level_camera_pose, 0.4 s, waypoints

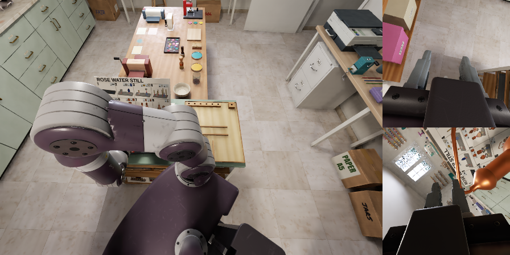R -243 525 324, -7 30 95, -40 87 -30, 22. L -563 634 -156, -70 71 0, -1 -1 100, 52. Base. Head -55 60. Camera 878, 0 86 50, 100 0 0
R439631331493530595460587470022 L359658211430571500499499600052 B500500500 E500500

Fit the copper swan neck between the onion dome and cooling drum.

R441630329494530595460587470022
